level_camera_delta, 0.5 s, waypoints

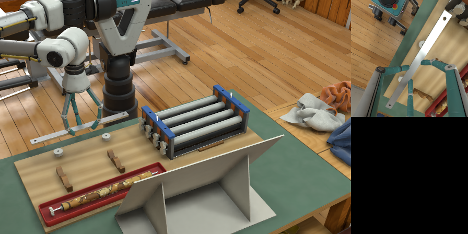R -272 867 1154, 0 100 0, 52 0 -85, 45, tips 0 -6 199, 33 22 200, -33 23 199. Base. Camera 958, 2 58 81, 100 -4 0

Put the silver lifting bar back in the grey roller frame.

R585434524500500500485t500527488i487479495m512479496 B500500500
